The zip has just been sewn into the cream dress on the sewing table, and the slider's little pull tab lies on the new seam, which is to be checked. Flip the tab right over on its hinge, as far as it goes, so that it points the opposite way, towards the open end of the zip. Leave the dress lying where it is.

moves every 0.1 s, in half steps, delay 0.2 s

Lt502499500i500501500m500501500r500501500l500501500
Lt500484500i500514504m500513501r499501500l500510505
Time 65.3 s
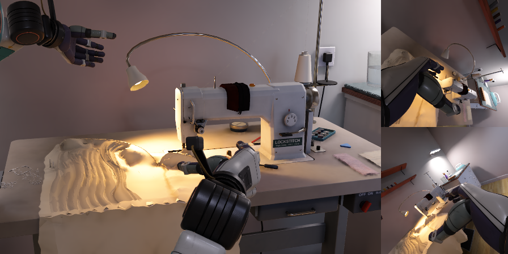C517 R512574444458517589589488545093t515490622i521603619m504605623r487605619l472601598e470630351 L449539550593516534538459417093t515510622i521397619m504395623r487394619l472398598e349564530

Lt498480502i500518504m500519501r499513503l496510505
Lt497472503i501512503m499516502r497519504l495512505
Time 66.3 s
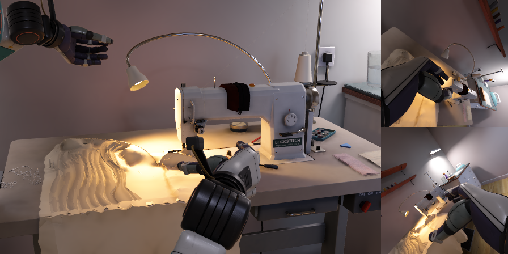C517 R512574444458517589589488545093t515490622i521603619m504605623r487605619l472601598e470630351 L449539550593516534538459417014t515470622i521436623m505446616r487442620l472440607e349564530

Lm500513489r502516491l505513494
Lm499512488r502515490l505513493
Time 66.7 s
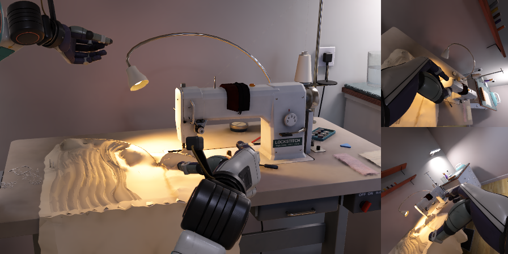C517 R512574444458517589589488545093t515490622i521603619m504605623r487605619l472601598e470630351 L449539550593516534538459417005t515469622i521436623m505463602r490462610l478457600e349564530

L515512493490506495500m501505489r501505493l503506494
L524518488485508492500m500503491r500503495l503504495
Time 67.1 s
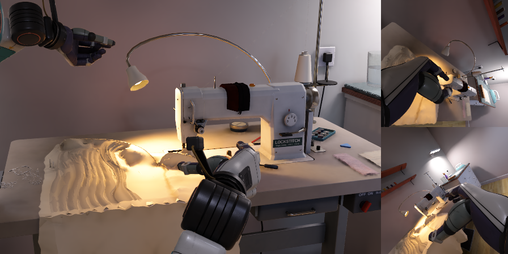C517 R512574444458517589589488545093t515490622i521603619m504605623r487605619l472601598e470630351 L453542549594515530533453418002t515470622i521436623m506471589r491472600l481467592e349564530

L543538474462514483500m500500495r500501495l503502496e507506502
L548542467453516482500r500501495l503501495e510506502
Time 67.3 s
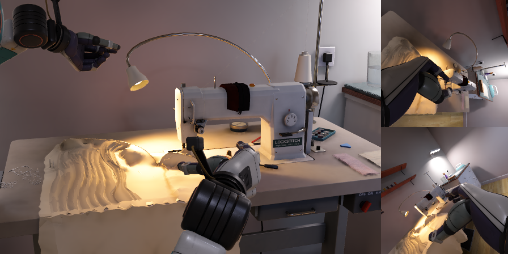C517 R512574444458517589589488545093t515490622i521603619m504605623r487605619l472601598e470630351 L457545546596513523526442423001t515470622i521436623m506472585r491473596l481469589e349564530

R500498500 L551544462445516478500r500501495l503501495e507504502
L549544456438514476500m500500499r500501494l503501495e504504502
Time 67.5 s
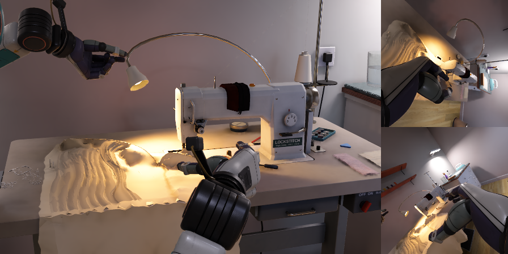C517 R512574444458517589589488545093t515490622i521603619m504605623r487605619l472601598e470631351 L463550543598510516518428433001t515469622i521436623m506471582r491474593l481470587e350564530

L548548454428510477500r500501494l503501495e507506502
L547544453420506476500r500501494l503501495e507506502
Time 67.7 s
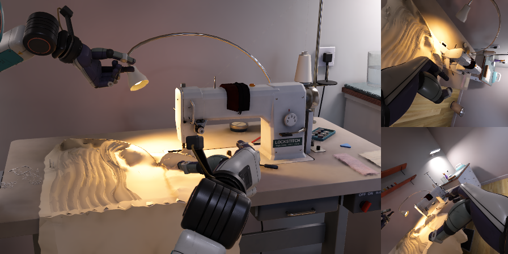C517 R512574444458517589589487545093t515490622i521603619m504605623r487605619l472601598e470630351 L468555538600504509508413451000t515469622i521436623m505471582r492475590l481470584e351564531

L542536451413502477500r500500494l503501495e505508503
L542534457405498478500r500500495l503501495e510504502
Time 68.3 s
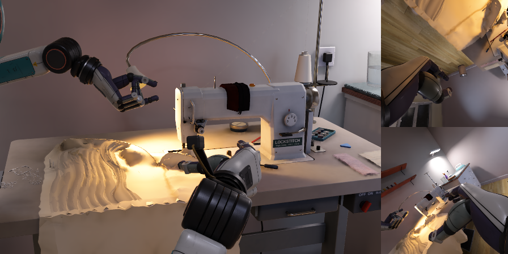C517 R512574444458517589589488545093t515490622i521603619m504605623r487605619l472601598e470630351 L482566525598491518483415550000t515469622i521436623m506471581r492475579l482472575e353565531

L527514514392474487500l502499495e510504502
L528514526393472488500l502499495e510512502
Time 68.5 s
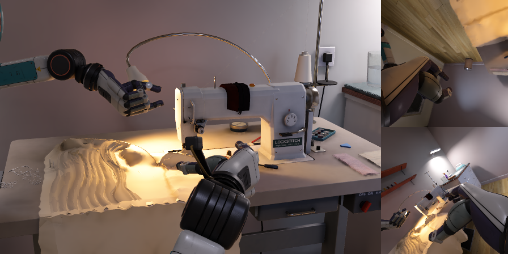C517 R512574444457517589589487545093t515490622i521603619m504605623r487605619l472601598e470630351 L484568525595496530473442577000t515469622i521436623m506471581r492475576l482472573e353564531

L519518539399468489500e507506502
L513524549406466491500e504500502
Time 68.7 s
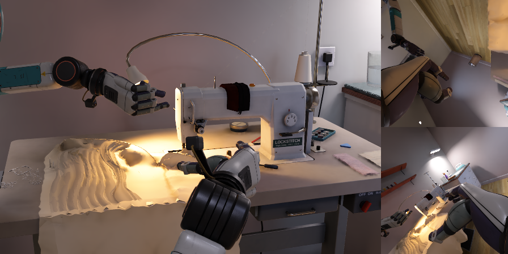C517 R512574444458517589589488545093t515490622i521603619m504605623r487605619l472601598e470630351 L487570529591506540462479590000t515469622i521436623m506471581r492474574l482472570e354566532

L508526559411464491500e501496502
L500530562416464490500l502500500e501494502
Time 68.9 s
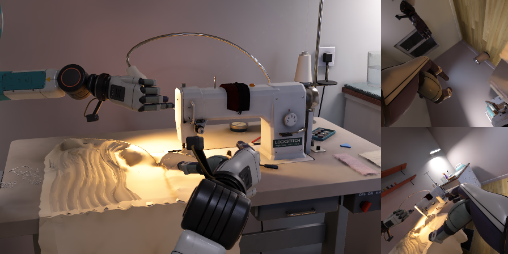C517 R512574444458517589589488545093t515490622i521603619m504605623r487605619l472601598e470630351 L489573534586520547450513586000t515469622i521436623m506471581r492474574l482472568e355566532

L492534565423464489500e499500498
L488536563431464490500e497500500
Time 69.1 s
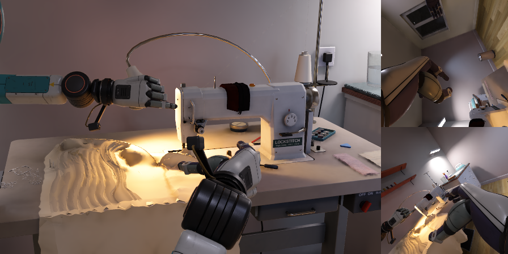C517 R512574444458517589589487545093t515490622i521603619m504605623r487605619l472601598e470630351 L489577541580533550440540569000t515469622i521436623m506471581r492474574l482472568e355565532

L485540560441466492500e500500500
L485532554450468493500e501498502
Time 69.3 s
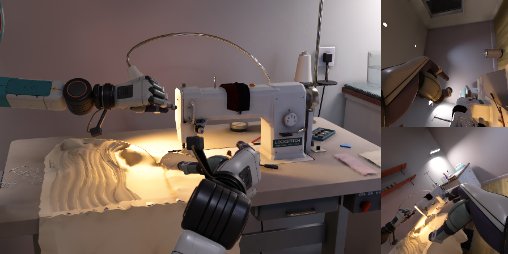C517 R512574444458517589589488545093t515490622i521603619m504605623r487605619l472601598e470630351 L487581549575544550434559547000t515469622i521436623m506471581r492474574l482472568e355565532

L485532547458472494500e498496501
L485526539468476493500
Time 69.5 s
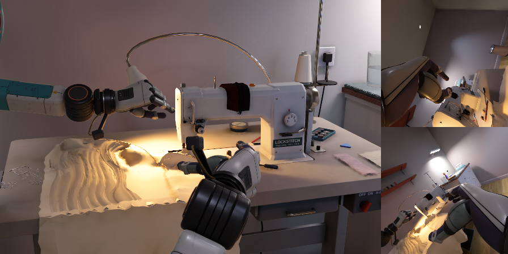C517 R512574444458517589589488545093t515490622i521603619m504605623r487605619l472601598e470630351 L486585555570552550431568526000t515469622i521436623m506471581r492474574l482472568e355565532

L486522530475482495500
L490516519485488497500
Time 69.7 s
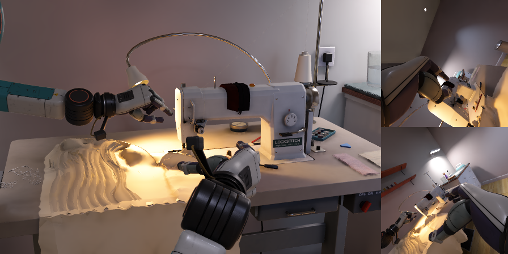C517 R512574444458517589589488545093t515490622i521603619m504605623r487605619l472601598e470630351 L484588559567556549432572510000t515469622i521436623m506471581r492474574l482472568e355565532

L494504508493494498500
hold
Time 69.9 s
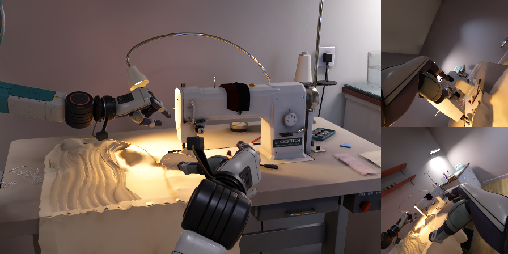C517 R512574444458517589589488544093t515490622i521603619m504605623r487605619l472601598e470630350 L483591562565559548432573502000t515469622i521436623m506471581r492474574l482472568e355565532

L498500501
hold
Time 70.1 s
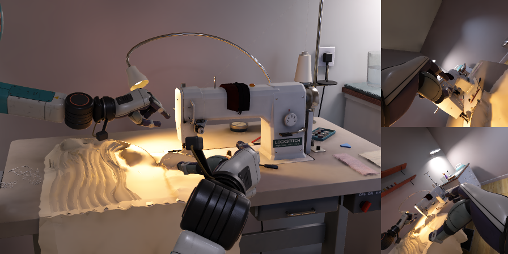C517 R512574444458517589589488544093t515490622i521603619m504605623r487605619l472601598e470630350 L483591562565559548432574501000t515469622i521436623m506471581r492474574l482472568e355565532

hold
L499498498
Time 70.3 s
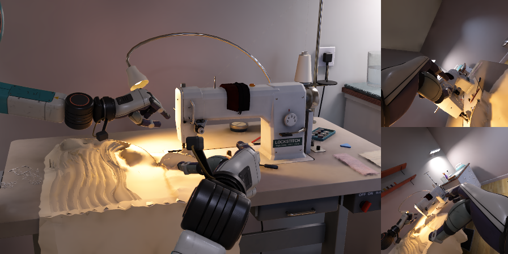C517 R512574444458517589589488545093t515490622i521603619m504605623r487605619l472601598e470630351 L483591562565559548432574501000t515469622i521436623m506471581r492474574l482472568e355565532

hold
L498504501498494504500
L501514504495488510500
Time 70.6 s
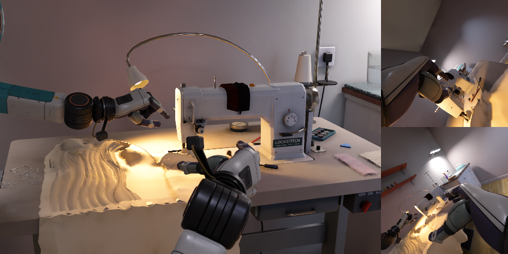C517 R512574444458517589589488545093t515490622i521603619m504605623r487605619l472601598e470630351 L483591562565559548432574501000t515469622i521436623m506471581r492474574l482472568e355565532

L502524509492482515500
L502532512488476520500
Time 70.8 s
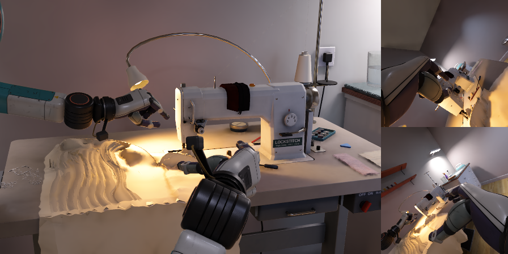C517 R512574444458517589589488545093t515490622i521603619m504605623r487605619l472601598e470630351 L483592563561562550430571497000t515469622i521436623m506471581r492474574l482472568e356566532

L500536513487472524500
L502540514487472524500
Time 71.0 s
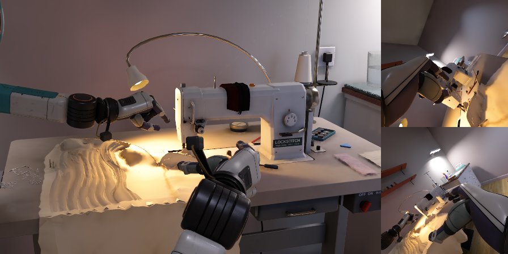C517 R512574444458517589589488545093t515490622i521603619m504605623r487605619l472601598e470630351 L482596564552568552426566487000t515469622i521436623m506471581r492474574l482472568e358567533

L501540517487472524500
L500540518487472524500
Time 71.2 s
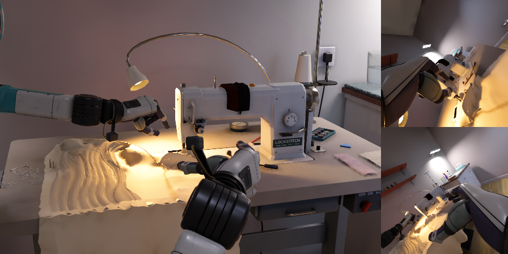C517 R512574444458517589589488545093t515490622i521603619m504605623r487605619l472601598e470630351 L482601566539575553422558476000t515469622i521436623m506471581r492474574l482472568e362569533

L503538519488472523500
L504538520488472523500
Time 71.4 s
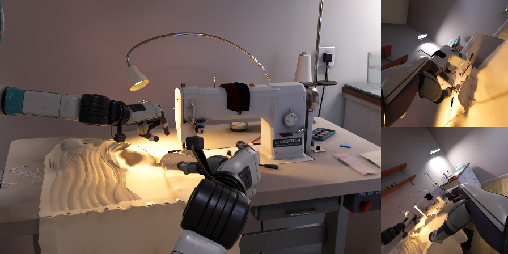C517 R512574444458517589589488545093t515490622i521603619m504605623r487605619l472601598e470630351 L482606568527581552420549465000t515469622i521436623m506471581r492474574l482472568e367571534

L505536522488472523500
L507534523488474523500e564512501
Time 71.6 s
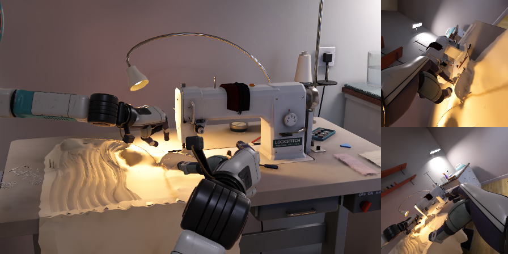C517 R512574444458517589589488544093t515490622i521603619m504605623r487605619l472601598e470630351 L482610570514585551421540454000t515469622i521436623m506471581r492474574l482472568e373574534

L508532525488474523500
L512532527488472523500
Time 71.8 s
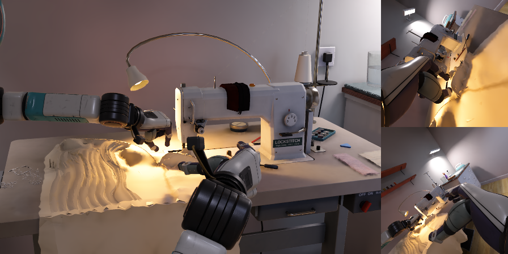C517 R512574444458517589589488545093t515490622i521603619m504605623r487605619l472601598e470630351 L482614573501588547423530445000t515469622i521436623m506471581r492474574l482472568e379575534

R502500499 L512528521490478519500
L512516514493486514500
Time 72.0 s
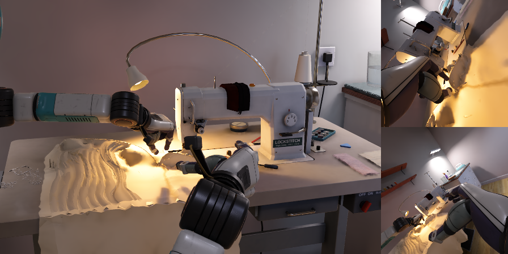C517 R512574444458517589589488545093t515490622i521603619m504605623r487605619l472601598e470630351 L482618575488590542427521435000t515469622i521436623m506471581r492474574l482472568e387577534

R499498498 L505506506497492505500
hold
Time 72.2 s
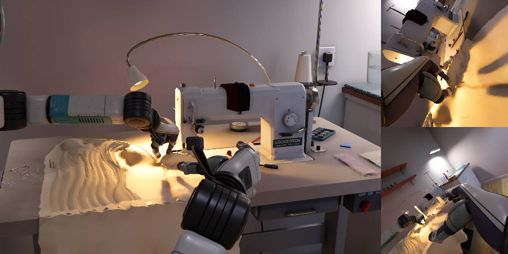C517 R512574444458517589589488545093t515490622i521603619m504605623r487605619l472601598e470630351 L484620577481590539429515431000t515469622i521436623m506471581r492474574l482472568e392578533

L498498501
R497498500 L496498501
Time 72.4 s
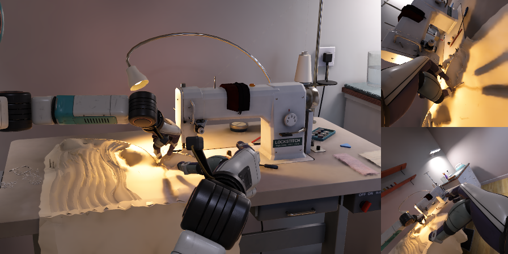C517 R512574444458517589589488544093t515490622i521603619m504605623r487605619l472601598e470630350 L484621577480590538430514430000t515469622i521436623m506471581r492474574l482472568e394578533

hold
hold
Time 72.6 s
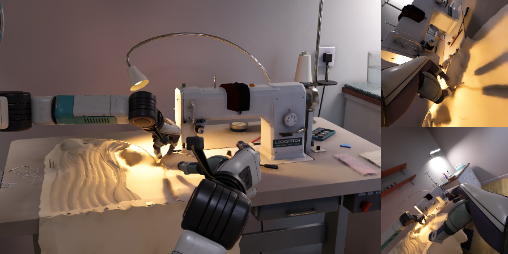C517 R512574444458517589589488545093t515490622i521603619m504605623r487605619l472601598e470630350 L484621577480590538430514430000t515469622i521436623m506471581r492474574l482472568e393578533

L501514502
L501532504500498500500
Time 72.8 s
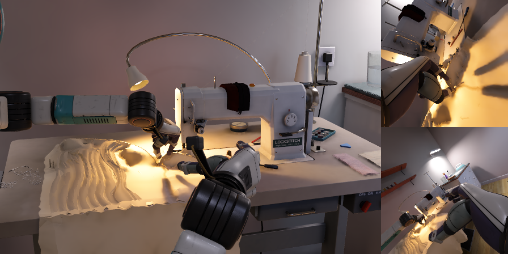C517 R512574444458517589589488545093t515490622i521603619m504605623r487605619l472601598e470630350 L484621577480590538430514430000t515469622i521436623m506471581r492474574l482472568e393578533

L501542504
L501540502
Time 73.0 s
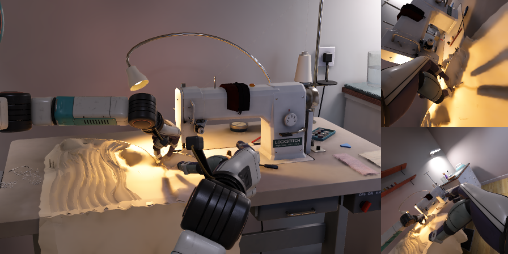C517 R512574444458517589589488545093t515490622i521603619m504605623r487605619l472601598e470630350 L484624578480590538431514429000t515469622i521436623m506471581r492474574l482472568e394580533

L500528500
L498520501
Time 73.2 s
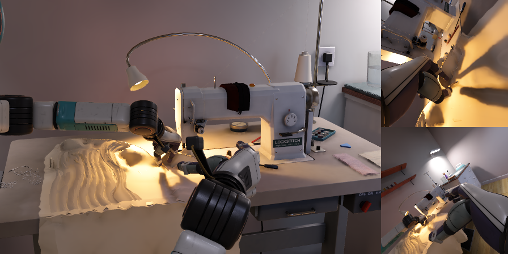C517 R512574444458517589589488545093t515490622i521603619m504605623r487605619l472601598e470630350 L484629578480590538431514429000t515469622i521436623m506471581r492474574l482472568e394581532

L500508500
hold
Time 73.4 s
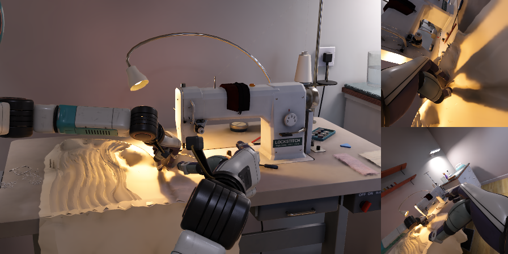C517 R512574444458517589589488545093t515490622i521603619m504605623r487605619l472601598e470630350 L484631578480590538431514429000t515469622i521436623m506471581r492474574l482472568e394582532

Lt501500500
Lt502500501
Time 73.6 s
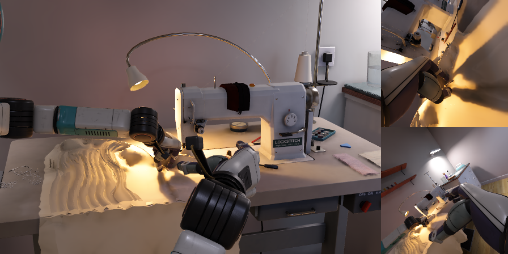C517 R512574444458517589589487545093t515490622i521603619m504605623r487605619l472601598e470630351 L484631578480590538431514429000t514469622i521436623m505471581r492474574l482472568e395582532

Lt503500501i500502500
Lt502496501i500504499
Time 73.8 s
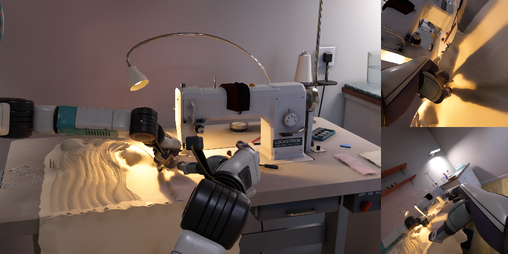C517 R512574444458517589589488545093t515490622i521603619m504605623r487605619l472601598e470630351 L484631578480590538431514429000t514469622i521436623m505471581r492474574l482472568e395582532

Lt503491498i500505499
L500504500t502492498i500505499
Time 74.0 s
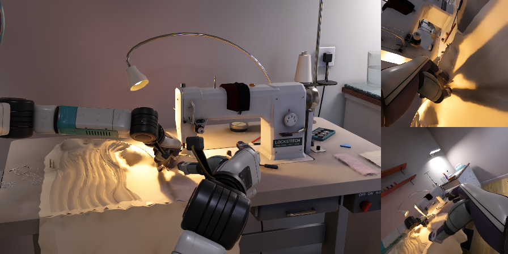C517 R512574444458517589589488544093t515490622i521603619m504605623r487605619l472601598e470630350 L484631578480590538431514429000t514468622i521438623m505471581r492474574l482472568e395582532

L498504501t502493498
Lt501494499i500504499
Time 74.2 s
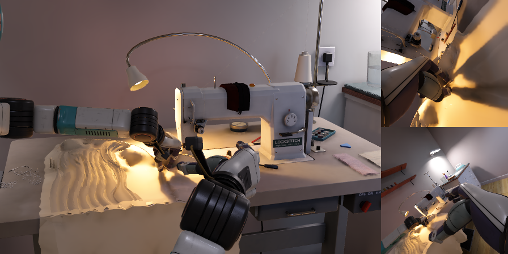C517 R512574444458517589589488544093t515490622i521603619m504605623r487605619l472601598e470630350 L484631578480590538431514429000t515465622i521441622m505471581r492474574l482472568e395582532

Lt500494499i500506498
Lt500493499
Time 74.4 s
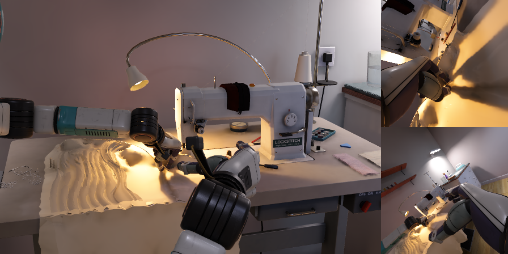C517 R512574444458517589589488545093t515490622i521603619m504605623r487605619l472601598e470630350 L484631578480590538431514429000t515464621i521443622m505471581r492474574l482472568e395582532

hold
Lt499493498
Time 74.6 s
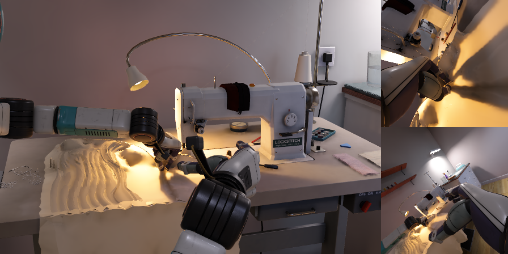C517 R512574444457517589589488545093t515490622i521603619m504605623r487605619l472601598e470630351 L484631578480590538431514429000t515463622i521447620m505470581r492474574l482472568e395582532

Lt499492498i500502500
hold
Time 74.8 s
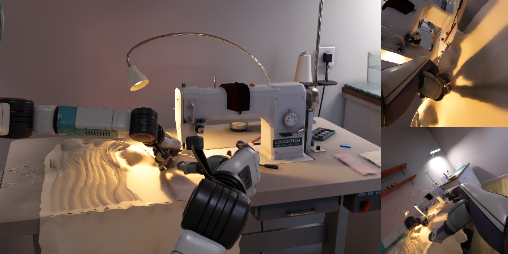C517 R512574444457517589589488545093t515490622i521603619m504605623r487605619l472601598e470630351 L484631578480590538431514429000t515462622i521448620m505470581r492474574l482472568e395582532

Lt498492497i499502499
Lt498492497
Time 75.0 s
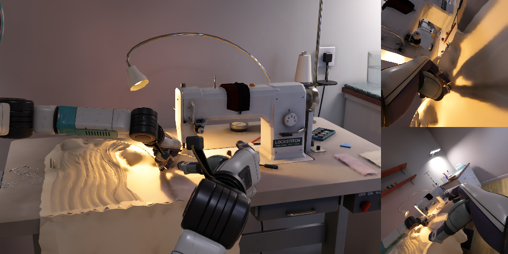C517 R512574444457517589589488545093t515490622i521603619m504605623r487605619l472601598e470630351 L484631578480590538431514429000t515462622i521448620m505470581r492474574l482472568e395582532

Lt498491497i499499500
Li500501500
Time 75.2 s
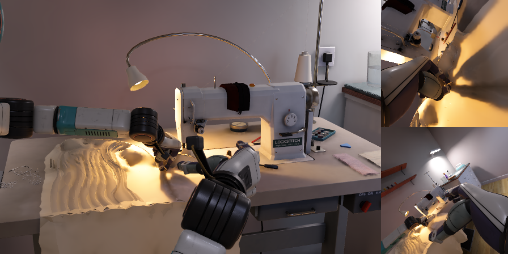C517 R512574444457517589589488545093t515490622i521603619m504605623r487605619l472601598e470630351 L484631578480590538431514429000t515461621i520448620m505470581r492474574l482472568e395582532

Li501502499
Li501502499
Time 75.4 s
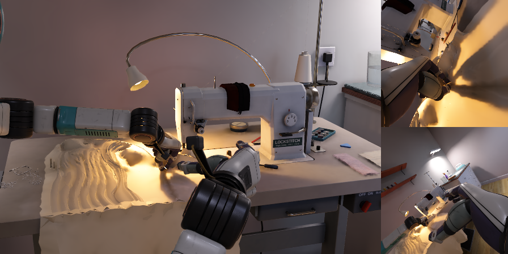C517 R512574444457517589589488545093t515490622i521603619m504605623r487605619l472601598e470630351 L484631578480590538431514429000t515461621i520447620m505470581r492474574l482472568e394582532

hold
hold
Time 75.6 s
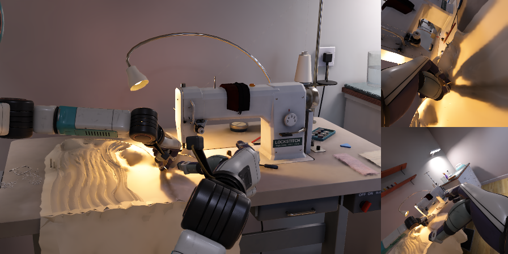C517 R512574444457517589589488545093t515490622i521603619m504605623r487605619l472601598e470630351 L484631578480590538431514429000t515461621i521448620m505470581r492474574l482472568e394582532

hold
L500494500497498484500
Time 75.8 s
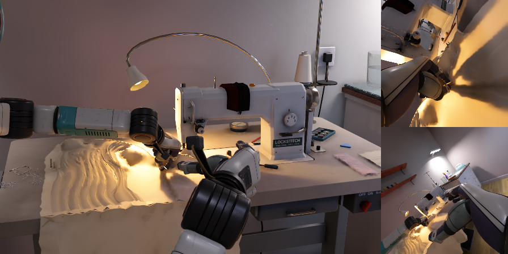C517 R512574444457517589589488545093t515490622i521603619m504605623r487605619l472601598e470630351 L484631578480590538431514429000t515461621i521447620m505470581r492474574l482472568e394582532

L498488501494496468500
L494488502495496463500t501492498i499502500
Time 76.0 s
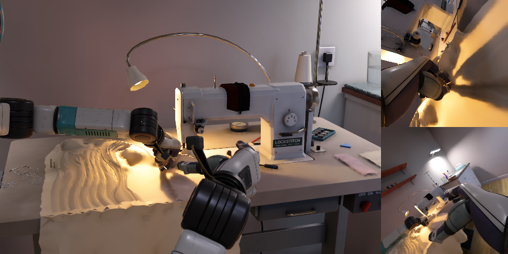C517 R512574444458517589589488545093t515490622i521603619m504605623r487605619l472601598e470630351 L485631578484592537432517429000t515461621i521447620m505470581r492474574l482472568e393582532

R497498500 L494490502495498463500
L496494501492498462500
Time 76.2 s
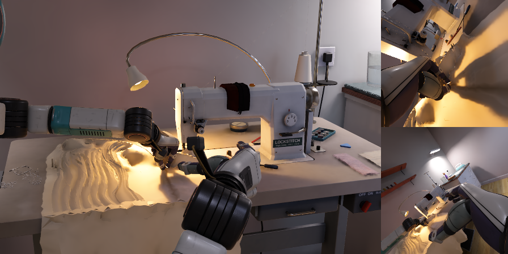C517 R512574444457517589589488545093t515490622i521603619m504605623r487605619l472601598e470630351 L484630578496594535436524427000t515460621i521447620m505470581r492474574l482472568e388582533

L498496501492496462500t499492497i500503499
R500498497 L497496503493496461500i501500500
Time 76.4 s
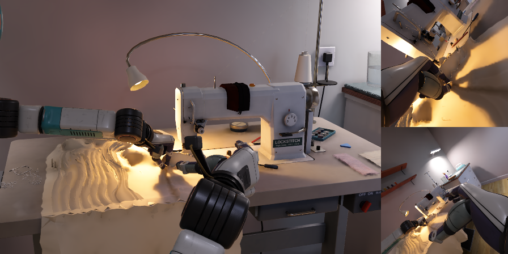C517 R512574444457517589589488545093t515490622i521603619m504605623r487605619l472601598e470630351 L484629578509594532441531426000t516460622i521447621m505470581r492474574l482472568e383582533

L497496503495498463500t498491497i501498501e463496500
L493496504495498463500
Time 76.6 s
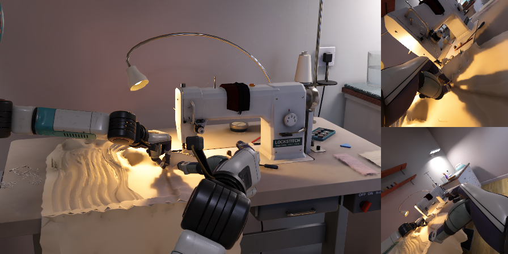C517 R512574444458517589589488545093t515490622i521603619m504605623r487605619l472601598e470630350 L484629578522593530447537424000t516459621i521446621m505470581r492474574l482472568e379583533

L493498504493496461500t500492498i499502499
L494500502492496462500i499503499
